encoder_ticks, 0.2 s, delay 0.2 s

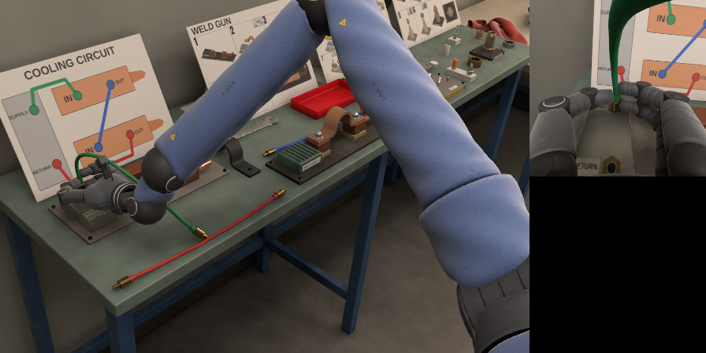R joints -43 130 4 108 -18 -59 -112, 865 -726 73, 77 -58 -26, -60 -80 2, 5, tips 0 -17 158, 15 8 160, -15 14 160. Torso joints 583. Base. Camera 362 337 856, 7 -83 -56, -99 -11 5
1555,3525,2093,3273,1839,1380,776,5,0,-17,158,15,8,160,-15,14,160,583,0,0,2048

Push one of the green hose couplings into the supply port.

1546,3526,2092,3270,1845,1379,776,0,0,0,148,15,-3,152,-15,-1,152,582,0,0,2048
